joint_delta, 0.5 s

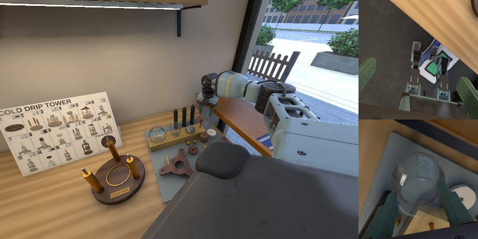R joints 97 77 -80 64 -91 83 -114, 447 -667 98, 0 0 -100, -98 -20 0, 53. L joints 132 38 -63 119 125 -114 93, 328 159 404, 0 0 -100, 0 -100 0, 110. Torso joints 434. Base. Head -50 38. Camera 154 -66 557, 51 -60 -62, -77 -64 0

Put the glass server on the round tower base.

R556518535532476589481490 L500501500500500500500500 B500500500 E500500
